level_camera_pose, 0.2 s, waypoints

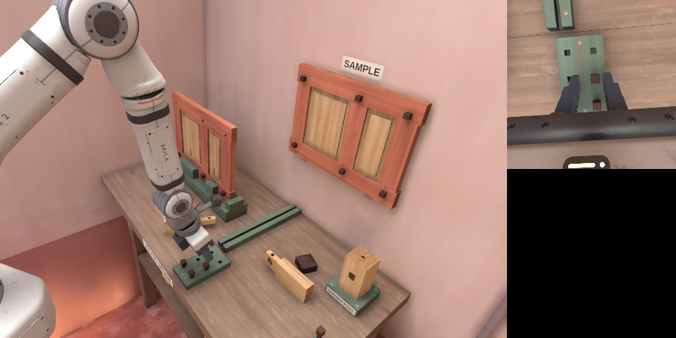R -96 645 618, 26 94 21, 63 0 -78, 30. Base. Camera 1503, 3 52 85, 100 -5 0
R476661404526594521563500422030 B500500500

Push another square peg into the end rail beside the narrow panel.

R476663403526594521563500422030
